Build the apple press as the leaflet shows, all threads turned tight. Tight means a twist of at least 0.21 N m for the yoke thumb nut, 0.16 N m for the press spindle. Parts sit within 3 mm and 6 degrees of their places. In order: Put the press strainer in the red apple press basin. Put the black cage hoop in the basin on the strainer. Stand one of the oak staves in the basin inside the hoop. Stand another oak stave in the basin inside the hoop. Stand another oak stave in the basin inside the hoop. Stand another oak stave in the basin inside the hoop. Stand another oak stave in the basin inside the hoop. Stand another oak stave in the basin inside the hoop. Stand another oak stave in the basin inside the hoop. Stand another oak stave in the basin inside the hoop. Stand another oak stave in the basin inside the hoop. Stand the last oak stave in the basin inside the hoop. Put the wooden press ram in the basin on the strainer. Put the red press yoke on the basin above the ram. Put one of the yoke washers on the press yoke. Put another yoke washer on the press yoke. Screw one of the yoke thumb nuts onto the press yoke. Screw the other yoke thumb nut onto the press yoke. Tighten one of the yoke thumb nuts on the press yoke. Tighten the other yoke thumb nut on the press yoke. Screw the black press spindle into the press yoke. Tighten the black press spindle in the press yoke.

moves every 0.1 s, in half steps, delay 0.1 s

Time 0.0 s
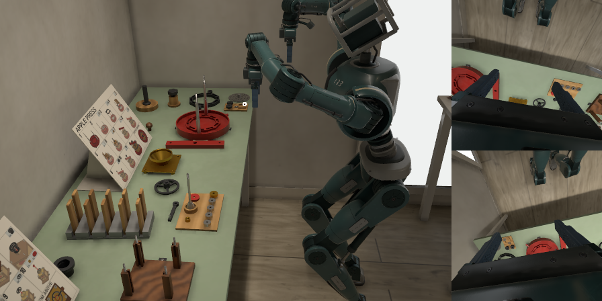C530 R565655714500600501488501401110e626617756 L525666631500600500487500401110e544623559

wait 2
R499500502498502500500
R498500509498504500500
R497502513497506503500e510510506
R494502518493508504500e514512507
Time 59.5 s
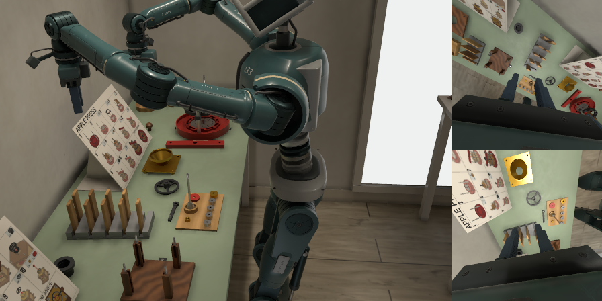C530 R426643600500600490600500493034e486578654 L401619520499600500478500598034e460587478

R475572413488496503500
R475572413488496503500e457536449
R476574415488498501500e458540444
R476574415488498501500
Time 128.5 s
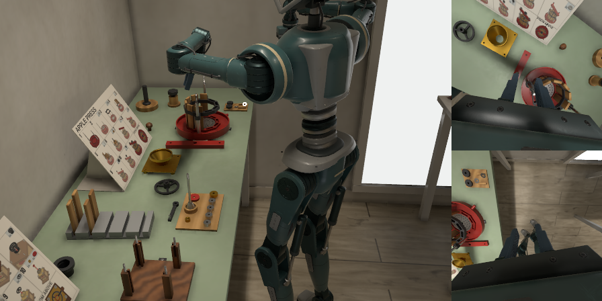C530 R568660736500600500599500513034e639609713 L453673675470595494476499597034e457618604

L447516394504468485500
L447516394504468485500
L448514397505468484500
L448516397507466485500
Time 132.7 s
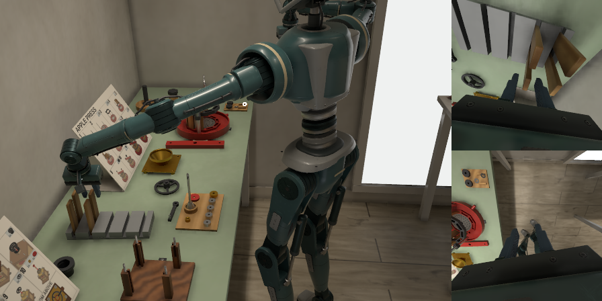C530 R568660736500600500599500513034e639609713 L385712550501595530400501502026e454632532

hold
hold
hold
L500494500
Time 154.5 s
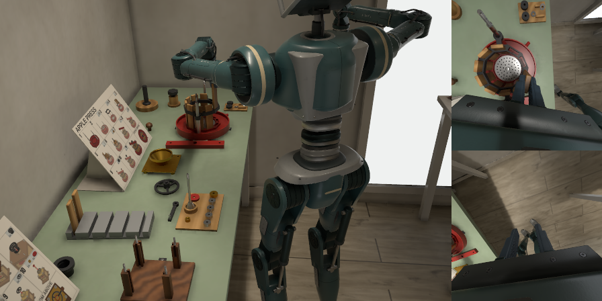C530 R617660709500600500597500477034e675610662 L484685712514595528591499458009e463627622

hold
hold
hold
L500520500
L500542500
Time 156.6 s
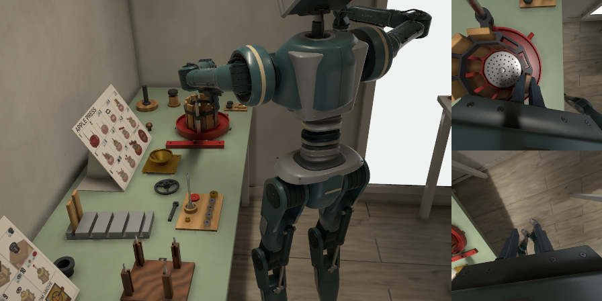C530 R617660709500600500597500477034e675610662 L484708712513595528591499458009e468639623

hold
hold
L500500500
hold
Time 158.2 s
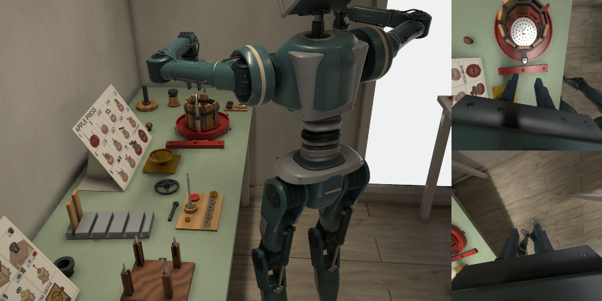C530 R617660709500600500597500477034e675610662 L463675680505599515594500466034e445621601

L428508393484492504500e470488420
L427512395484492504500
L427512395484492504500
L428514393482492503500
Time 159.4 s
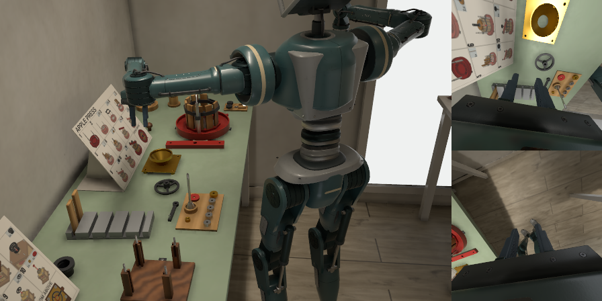C530 R617660709500600500597500477034e675610662 L416682612497598480599499483034e437619552

L429512395485492502500
L429512395485492502500
L429512395485492502500
L429512395485494502500
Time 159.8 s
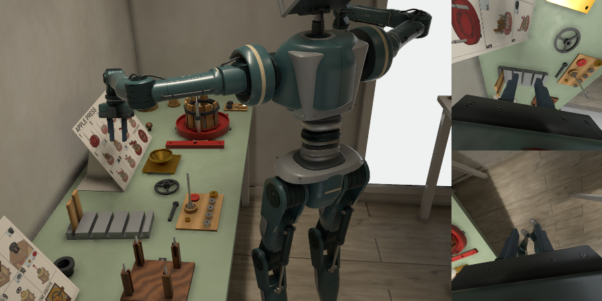C530 R617660709500600500597500477034e675610662 L398684587498595468599499490034e439618542

L431514396485494502500
L430514398487494502500
L430518400489494503500
L430520398489494503500
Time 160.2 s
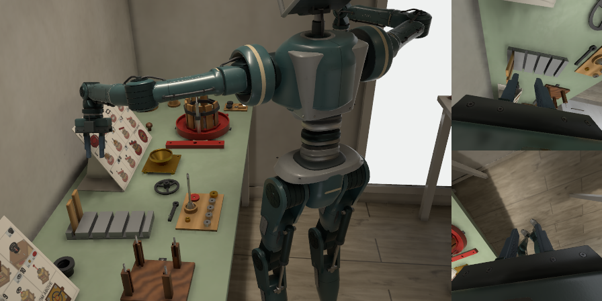C530 R617660709500600500597500477034e675610662 L385687567499592460600499494034e440618540

L434530405489496501500
L444542421491498502500e488514540
L462550447493498502500e489518545
L482552478e491522539
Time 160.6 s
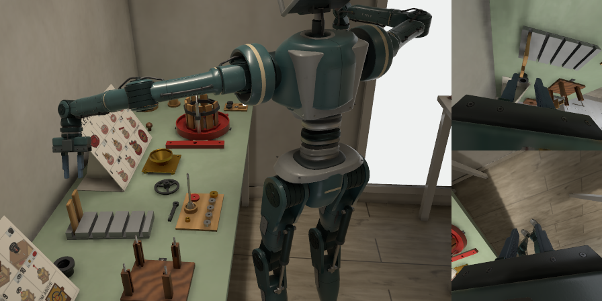C530 R617660709500600500597500477034e675609662 L372694548500588453600499497034e438621545

L494540498
L499518504
hold
hold
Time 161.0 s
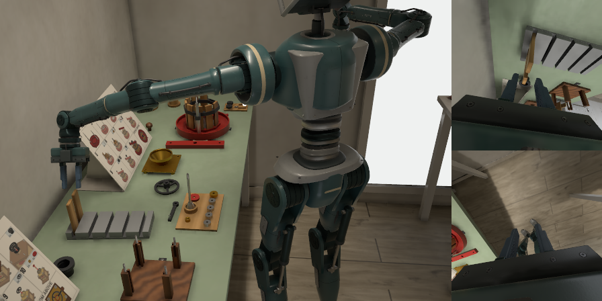C530 R617660709500600500597500477034e675609662 L371701546499588452600500498034e438624550

hold
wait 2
L500518500
L499536498502500501500
L498542499
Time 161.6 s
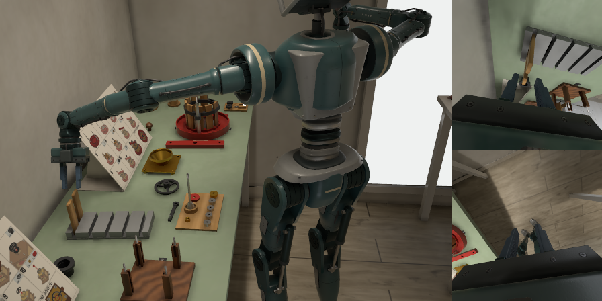C530 R617660709500600500597500477034e675609662 L371702546499588452600500498034e437625551

L498536499
L500528500
L500518500
L500510500
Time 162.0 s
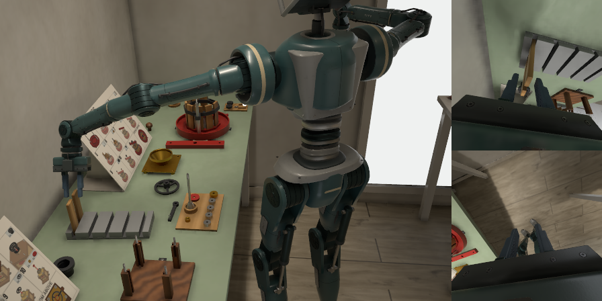C530 R617660709500600500597500477034e675609662 L371710546499588453600500498034e437629555

hold
hold
hold
L500500500500500500466
hold
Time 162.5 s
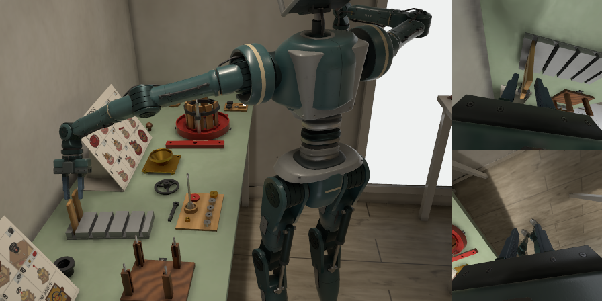C530 R617660709500600500597500477034e675609662 L371711546499588453600500498034e438630556

hold
hold
hold
hold
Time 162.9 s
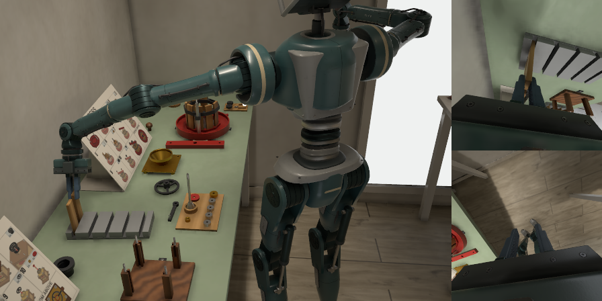C530 R617660709500600500597500477034e675609662 L371711546499588453600500498010e438630556

L500484500
L500456500
L501424502500504500500
L504402507500512500500
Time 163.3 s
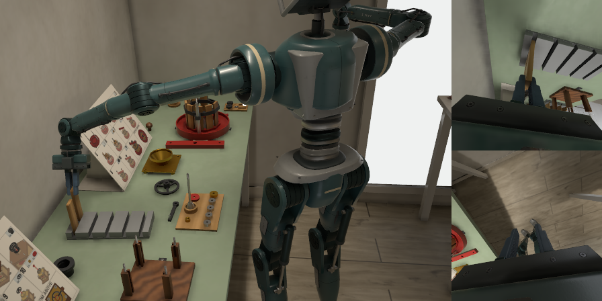C530 R617660709500600500597500477034e675609662 L371705546499588453600500497009e437627553

L513394520500520500500
L524396538500528500500
L535406556500532500500
L543418571498534499500
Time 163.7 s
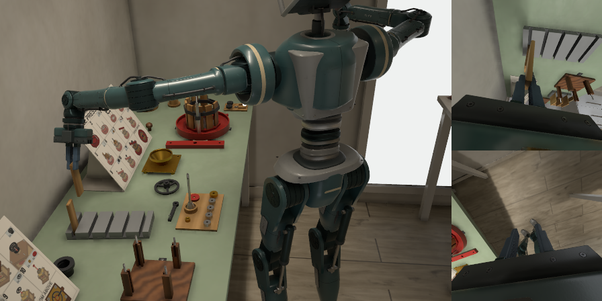C530 R617660709500600500597500477034e675609662 L374683553490589455598501480009e440618539

L550434584499538498500
L556448592499540498500
L559458597500540500500
L560466599500542500500
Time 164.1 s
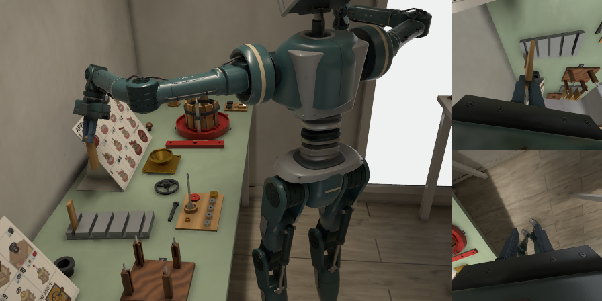C530 R617660709500600500597500477034e675609662 L385670571478588458589500454009e442616533

L560472599501544498500
L560478601499544498500
L561482604500546500500
L563484604500548500500
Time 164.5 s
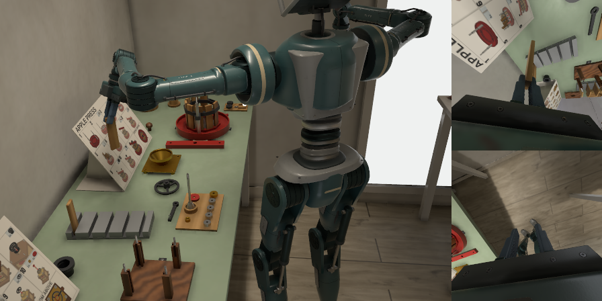C530 R617660709500600500597500477034e675609662 L398664592466588467569500428009e441616537

L563484602501548498500
Re498500499 L563486604501548498500e485496556
L562486606500550500500
L562482606500550500500
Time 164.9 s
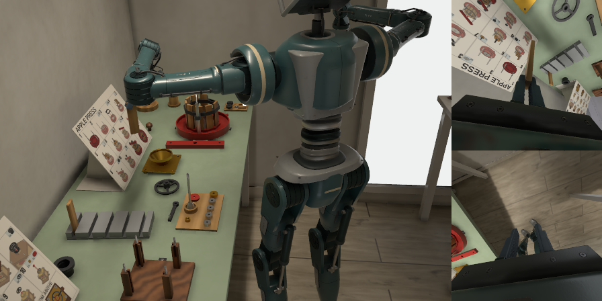C530 R617660709500600500597500477034e675609662 L412660615457588481539500408009e438616548

L563484604500550500500
L565484605500552500500
L565484605500552500500
L565484605501550498500e504488572
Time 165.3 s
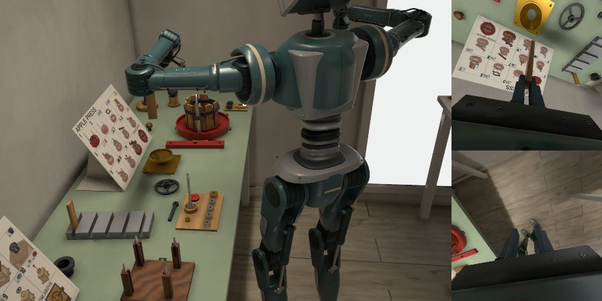C530 R617660709500600500597500477034e675609662 L426657637453588498502499400009e436616563

L565484605501550498500
L567482603500550500500
L567482603502548501500
L567484603502548501500
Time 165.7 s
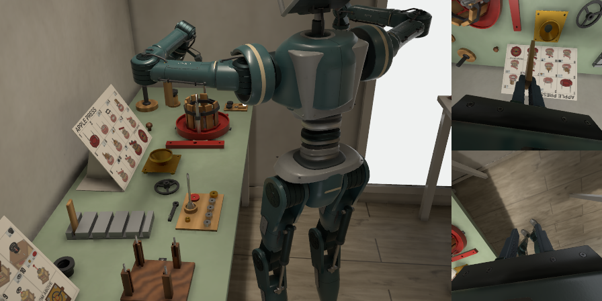C530 R617660709500600500597500477034e675609662 L440653660456589515465499406009e437614579

L567484603500548500500
L569484604500548500500
L569486604502546501500
L569490604502544501500
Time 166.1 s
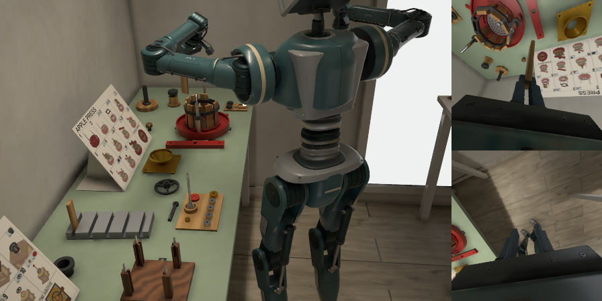C530 R617660709500600500597500477034e675609662 L455650682464589529435499424009e443612596

L570498602501542498500
L570506602501540498500
L568518600500540500500
L567530599502538501500
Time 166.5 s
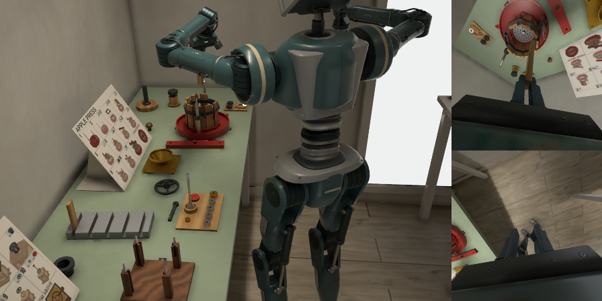C530 R617660709500600500597500477034e675609662 L470650704476589539415500448009e452612612

L559552589502534501500
L551576574502532501500
L537592553500528500500
L519598529500524500500
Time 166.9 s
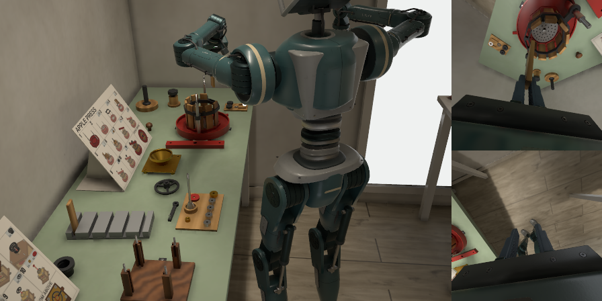C530 R617660709500600500597500477034e675609662 L483665723487589544404499473009e467619627

L505590510501516498500
L499570502
L498544499500500500500
L501520498
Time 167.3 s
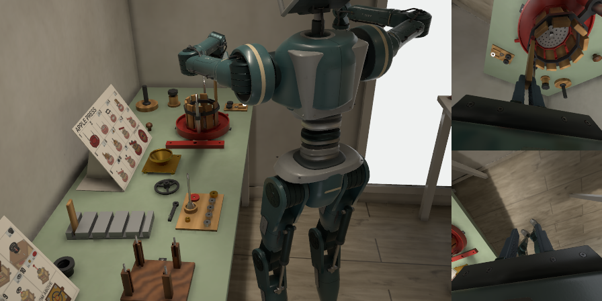C530 R617660709500600500597500477034e675609662 L484679724491589546402500480009e468625627

hold
hold
hold
hold
L499504502
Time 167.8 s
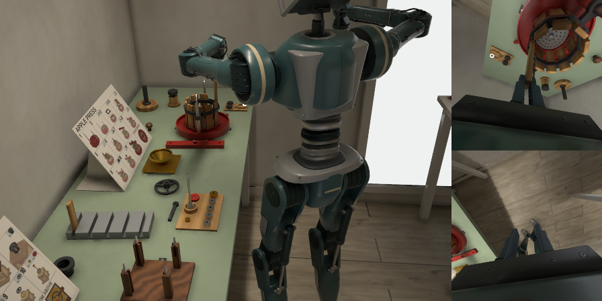C530 R617660709500600500597500477034e675609662 L484681724490589545402500480009e469627627

L499508504
L499512504499502498500
L499512502
L498512501
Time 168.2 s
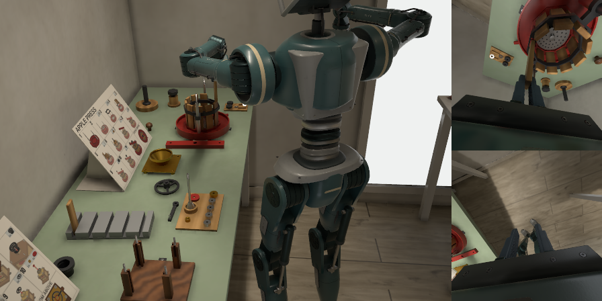C530 R617660709500600500597500477034e675609662 L484683725492589545402501481009e469628627

L500512500
L500510500
L500510500
hold
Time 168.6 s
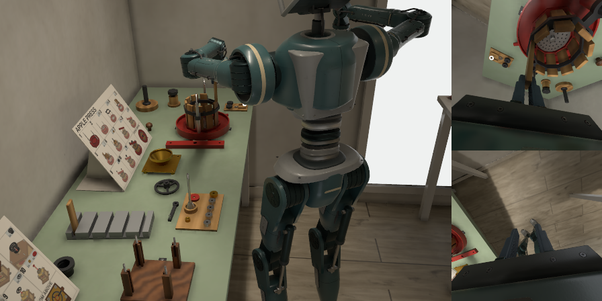C530 R617660709500600500597500477034e675609662 L484685725492589545402501481009e470629627

hold
hold
L499520502
L499542502
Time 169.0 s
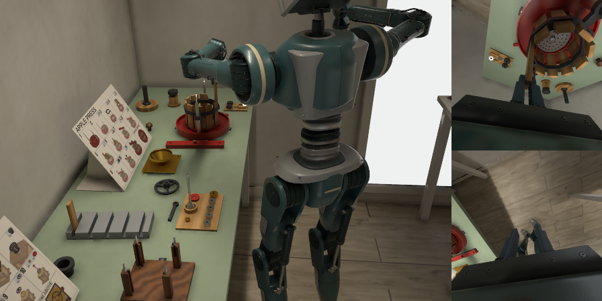C530 R617660709500600500597500477034e675609662 L484686725492589545402501481009e470629627

L500554500
L500552500
L500552500498500499500
L500550500
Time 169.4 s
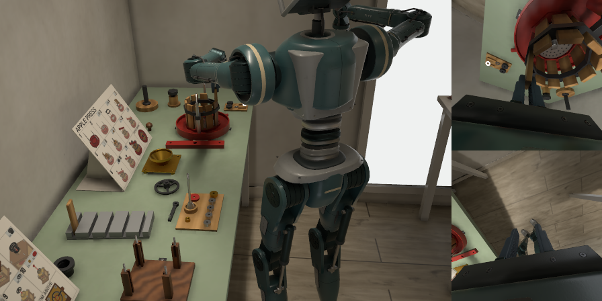C530 R617660709500600500597500477034e675609662 L484697725492589545402501481009e472634628

L500540500
L500528500
L499520502
L499518502
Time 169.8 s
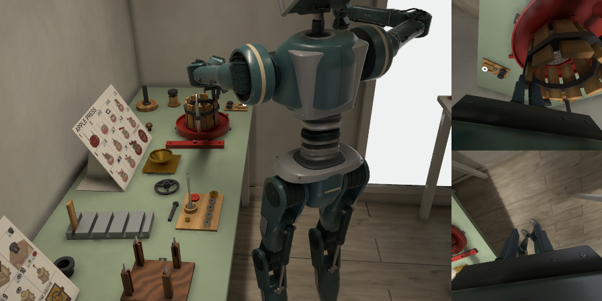C530 R617660709500600500597500477034e675609662 L484705725492589544402501481009e475638628

L499516502
L498514501
L498510501
hold
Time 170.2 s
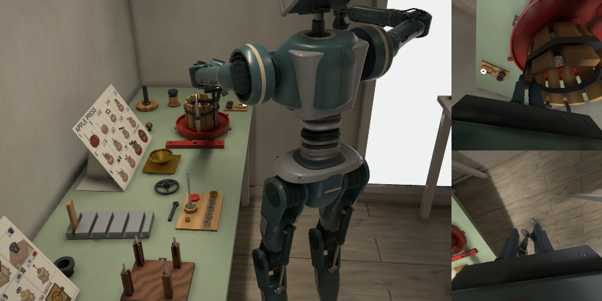C530 R617660709500600500597500477034e675609662 L484708725492589544402501481009e477639629

hold
L500500500
hold
hold
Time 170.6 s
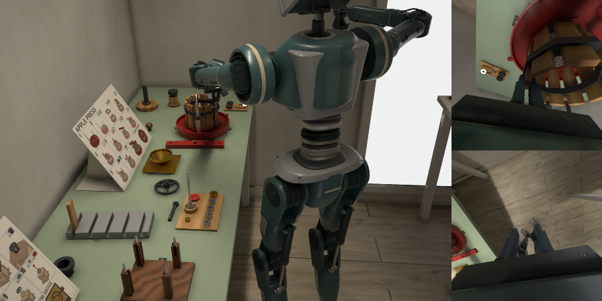C530 R617660709500600500597500477034e675609662 L484708725492589544402501481009e476639629

hold
L499502502500500500525
hold
L500500500
hold
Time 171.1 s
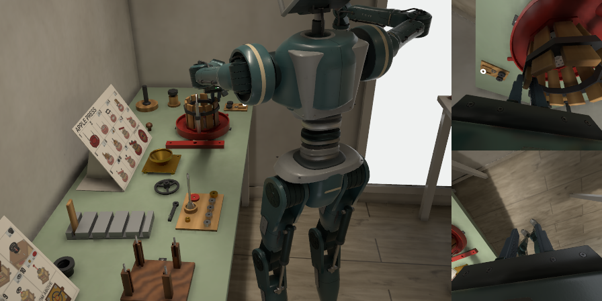C530 R617660709500600500597500477034e675609662 L484708725492589544402501481021e477639629

hold
hold
L500490500
L500464500
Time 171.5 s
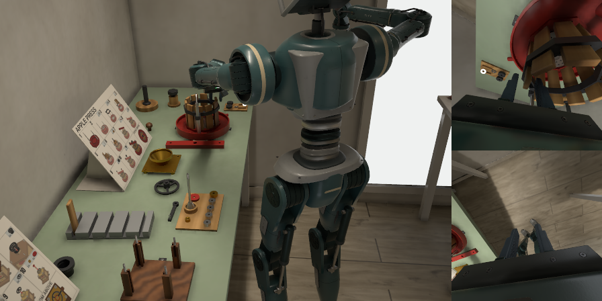C530 R617660709500600500597500477034e675609662 L484708725492589544402501481034e476639629

L497432497500492500500
L489406486496470499500
L479400471492452498500
L468410453490442497500
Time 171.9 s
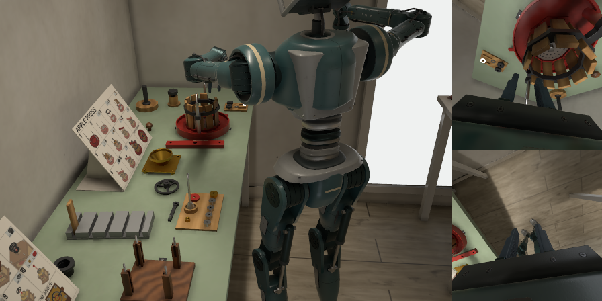C530 R617660709500600500597500477034e675609662 L483692723487590541406501467034e472633628

L458428437491438495500
L453448426492436493500
L453464421492436491500
L453478421492436491500
